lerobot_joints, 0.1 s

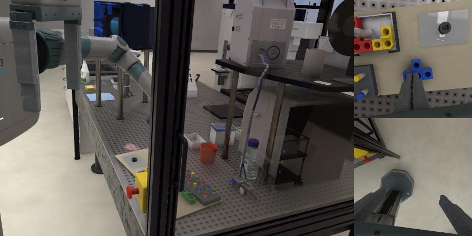R joints 126 50 -81 131 -48 101 -93, 359 -218 1446, 0 0 -100, 0 -100 0, 128. L joints 74 80 -116 92 85 -48 -121, 421 628 915, 1 0 -100, -71 71 -1, 3. Torso joints 926. Base. Camera 623 -692 1597, -11 93 -34, 99 14 7
{"right_j1.pos": 125.7, "right_j2.pos": 49.6, "right_j3.pos": -81.0, "right_j4.pos": 130.5, "right_j5.pos": -48.2, "right_j6.pos": 100.6, "right_j7.pos": -93.1, "right_grip.pos": 100, "left_j1.pos": 74.2, "left_j2.pos": 80.2, "left_j3.pos": -116.0, "left_j4.pos": 91.7, "left_j5.pos": 84.7, "left_j6.pos": -48.1, "left_j7.pos": -120.8, "left_grip.pos": 2, "t1.pos": 926.1, "forward.pos": 0.0, "left.pos": 0.0, "turn_left.pos": 0.0}

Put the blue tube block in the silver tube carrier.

{"right_j1.pos": 125.8, "right_j2.pos": 49.7, "right_j3.pos": -80.9, "right_j4.pos": 130.6, "right_j5.pos": -48.1, "right_j6.pos": 100.6, "right_j7.pos": -93.0, "right_grip.pos": 100, "left_j1.pos": 77.7, "left_j2.pos": 84.0, "left_j3.pos": -113.2, "left_j4.pos": 96.8, "left_j5.pos": 83.4, "left_j6.pos": -54.6, "left_j7.pos": -114.2, "left_grip.pos": 0, "t1.pos": 926.2, "forward.pos": -0.2, "left.pos": 0.1, "turn_left.pos": 0.0}
